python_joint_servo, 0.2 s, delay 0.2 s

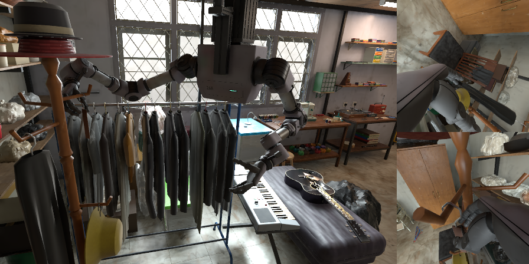R joints 31 57 90 99 -84 12, 528 -417 1455, -15 66 -73, 97 22 0, 31, tips 15 24 124, 23 70 126, 5 70 125, -11 40 66, -27 38 60. L joints -49 14 137 52 -29 100, 296 185 1243, 64 -76 15, -46 -21 86, 96, tips 15 12 123, 26 -105 124, 5 -106 125, -16 -106 122, -40 -102 103. Torso joints 805. Base. Camera 1069 479 1702, -81 -49 -33, -53 85 3
right.servo_j([0.534, 0.987, 1.576, 1.720, -1.465, 0.211])
right.gripper.move(0.031)
right.move_thumb(0.015, 0.024, 0.124)
right.move_index(0.023, 0.070, 0.126)
right.move_middle(0.005, 0.070, 0.125)
right.move_ring(-0.011, 0.040, 0.066)
right.move_little(-0.027, 0.038, 0.060)
left.servo_j([-0.858, 0.236, 2.392, 0.908, -0.510, 1.749])
left.gripper.move(0.096)
left.move_thumb(0.015, 0.012, 0.123)
left.move_index(0.026, -0.105, 0.124)
left.move_middle(0.005, -0.106, 0.125)
left.move_ring(-0.016, -0.106, 0.122)
left.move_little(-0.040, -0.102, 0.103)
torso.move(0.805)
base.move(0.000, 0.000, 0.000)

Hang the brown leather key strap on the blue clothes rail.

right.servo_j([0.511, 0.990, 1.614, 1.722, -1.442, 0.234])
right.move_index(0.022, 0.070, 0.125)
right.move_little(-0.027, 0.037, 0.060)
